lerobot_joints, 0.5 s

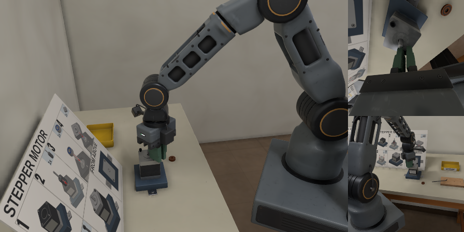R joints -23 25 111 0 44 41, 451 169 99, 0 0 -100, -30 -96 0, 7. Torso joints 519. Base. Camera 138 733 560, 37 -80 -47, -91 -42 -1
{"j1.pos": -23.3, "j2.pos": 24.8, "j3.pos": 110.8, "j4.pos": 0.0, "j5.pos": 44.4, "j6.pos": 40.6, "grip.pos": 8, "t1.pos": 519.5, "forward.pos": 0.0, "left.pos": 0.0, "turn_left.pos": 0.0}

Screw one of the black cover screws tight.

{"j1.pos": -23.3, "j2.pos": 24.9, "j3.pos": 110.7, "j4.pos": 0.1, "j5.pos": 44.5, "j6.pos": 108.3, "grip.pos": 0, "t1.pos": 519.5, "forward.pos": 0.1, "left.pos": 0.0, "turn_left.pos": 0.0}
